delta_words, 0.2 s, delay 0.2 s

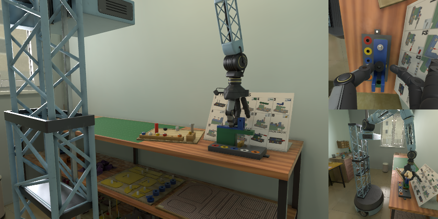R 331 195 1078, 0 100 0, 58 0 81, 40, tips 0 -35 176, 30 123 159, 0 28 178, -30 125 157. Base. Camera 332, 0 12 99, 100 1 0

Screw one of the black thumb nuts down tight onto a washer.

R left 15 near 1 ccw 4 close 5t500505500i500502499m500499500 B500500501
